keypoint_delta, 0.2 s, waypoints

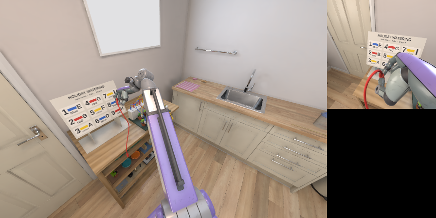R -261 358 528, -37 80 -47, -78 0 62, 0, tips 17 37 103, 19 60 104, 7 32 69, -8 29 63, -17 31 56. Base. Head -40 36. Camera 1696, 0 59 81, 100 0 0

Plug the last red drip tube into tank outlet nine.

R501499499502501498495500504t502509496i502489493m500500501r500500499l501500501 B524381499 E502500
